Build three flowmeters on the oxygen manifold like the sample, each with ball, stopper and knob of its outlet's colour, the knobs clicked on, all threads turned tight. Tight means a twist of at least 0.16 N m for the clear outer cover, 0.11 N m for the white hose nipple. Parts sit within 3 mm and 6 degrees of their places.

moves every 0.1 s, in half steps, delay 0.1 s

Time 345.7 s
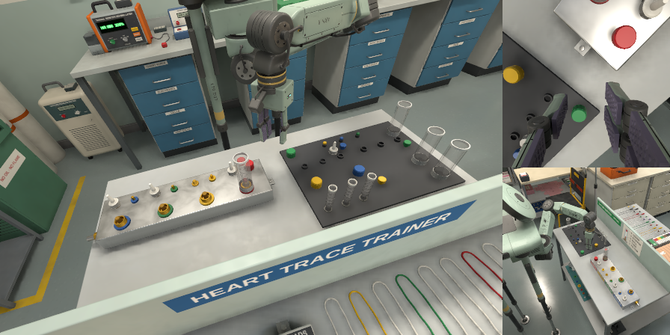C545 R506593373500600500414500551039e569542437

R535508509500460498500e515524521
R535510509500460500500e516526525
R535510509500462500500e509508532
R535508511500462500500e504496537
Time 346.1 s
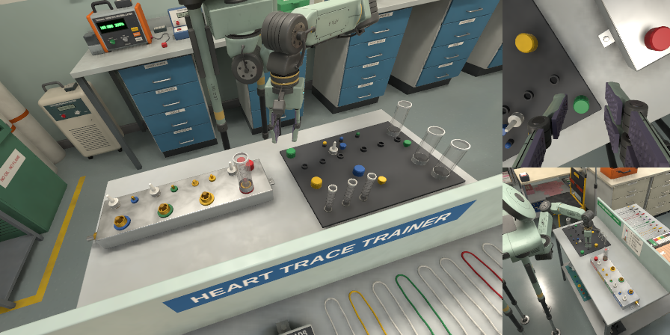C545 R513595375500600500403500524039e571545443

R535508511500460500500e502494537
R535508511500460500500
R535508509500460500500
R535508509500460500500
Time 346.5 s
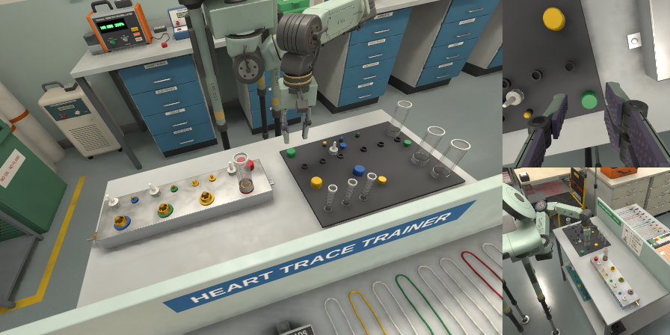C545 R521597377500600500400500495039e572545450

R535508509500460500500
R535508511500460500500e502504529
R535508511500462498500e511526522
R535508509500462500500e509526520
